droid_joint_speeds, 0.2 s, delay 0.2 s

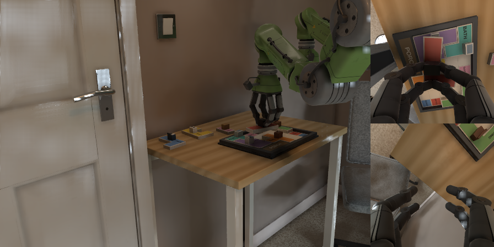R joints 16 -17 62 74 105 165 45, 446 -301 940, 0 0 -100, 72 69 0, 52, tips 19 -34 147, 18 34 146, -18 34 147, -18 -34 147. L joints -28 -20 46 88 116 153 -48, 385 35 884, 0 1 -100, 98 -20 0, 19, tips 18 17 146, 18 -18 146, -18 -4 142, -18 5 142. Torso joints 749. Base. Camera -219 892 1162, 73 -63 -26, -66 -75 -5

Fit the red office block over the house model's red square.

[0.00, 0.00, 0.00, 0.00, 0.00, 0.00, 0.00, 0.59, 0.000, 0.000, 0.000, 0.000, 0.000, 0.000, 0.000, 0.000, 0.000, 0.000, 0.000, 0.000, -0.27, 0.18, 0.14, -0.42, 0.12, -0.17, -0.96, 0.97, 0.000, 0.000, 0.000, 0.000, 0.000, 0.000, 0.000, 0.000, 0.000, 0.000, 0.000, 0.000, 0.000, 0.000, 0.000, 0.00]
